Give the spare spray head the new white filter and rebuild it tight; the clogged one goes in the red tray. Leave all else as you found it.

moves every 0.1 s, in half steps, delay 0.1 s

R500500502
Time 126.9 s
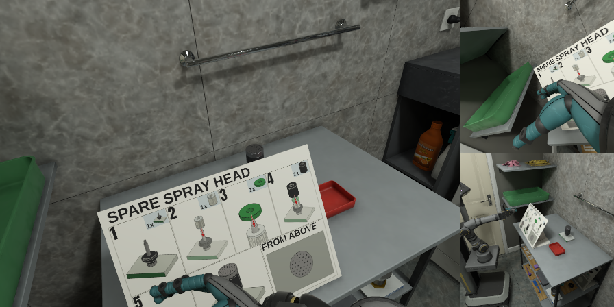C534 R472582281407517467470518594081t513490603i518589604m503590605e549587199

R500496502
R500488502e500490500
R502476502e500476500
R502464500e502462500
R502452502e500452500
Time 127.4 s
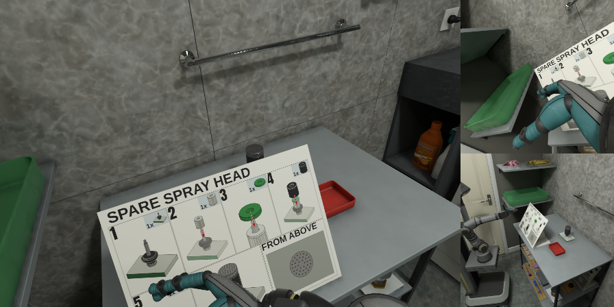C534 R472581281407517467470518594081t513490603i518589604m503590605e549586199

R500442502e498448500
R500436502e496446503
R500440502e498448500
R500446502e500448500
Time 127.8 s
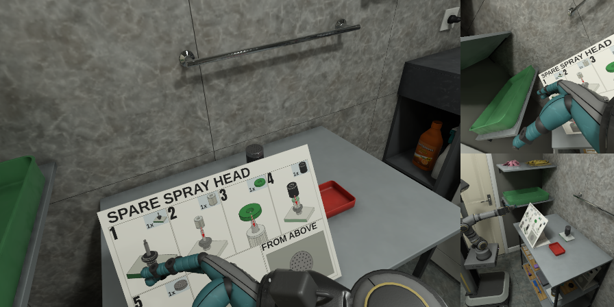C534 R472571281407517467470518594081t513490603i518589604m503590605e548577199

R500448502e500448500
R500448502e500448500
R502446502e500448500
R502450502e502448500
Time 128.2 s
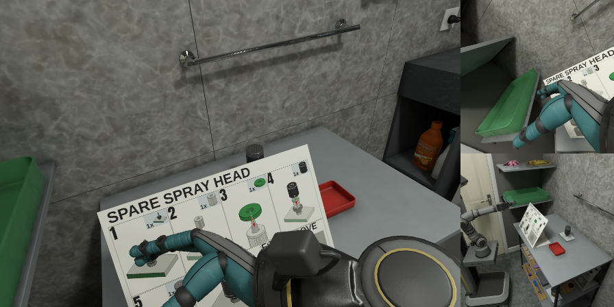C534 R472562281407517467470518594081t513490603i518589604m503590605e548568199

R502448502e502448500
R500448500e500448500
R500446502e500448500
R500448502e500448500
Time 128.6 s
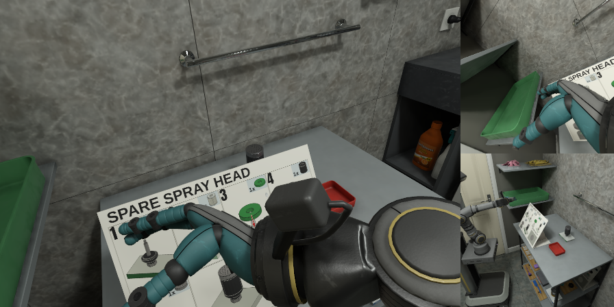C534 R472553281407517467470518594081t513490603i518589604m503590605e548559199

R502450502e500448500
R502448502e500448500
R502448502e500448500
R500448502e500448500
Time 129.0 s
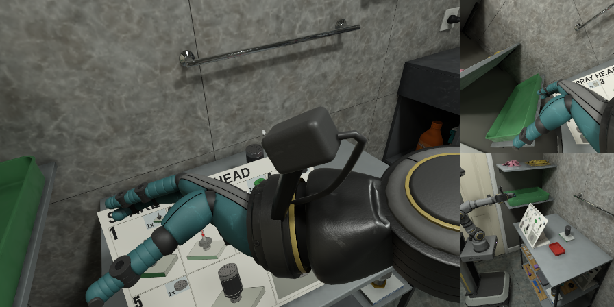C534 R472544281407517467470518594081t513490603i518589604m503590605e548550199

R500448502e500448500
R500452502e500448500
R500460502e502450498
R502472502e502462498
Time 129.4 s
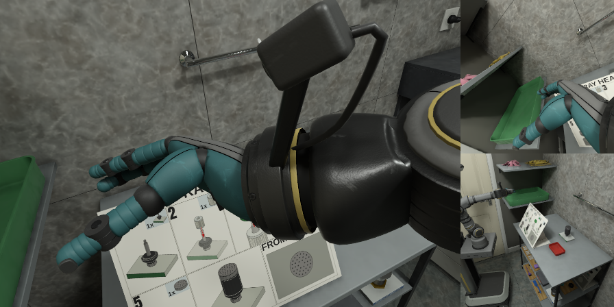C534 R472535281407517467470518594081t513490603i518589604m503590605e548541199

Re502478498
hold
R500498502
hold
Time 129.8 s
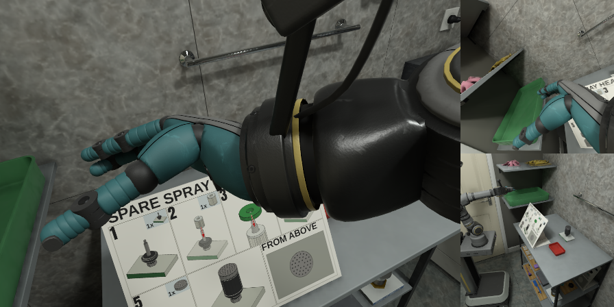C534 R472531281407517467470518594081t513490603i518589604m503590605e549536198

hold
B502498501
B507494505
B515487510
B523480515
B530473520
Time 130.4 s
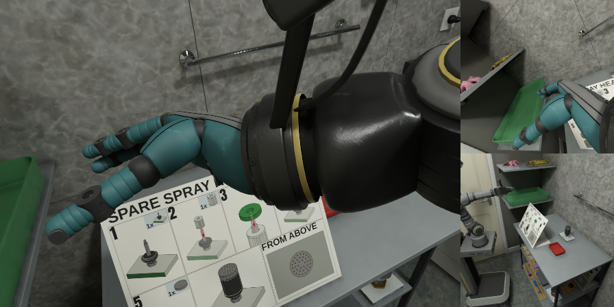C534 R472531282408518466469518593081t513490603i518589604m503590605e551536202

B537467524
B543462528
B548458531
B552456534
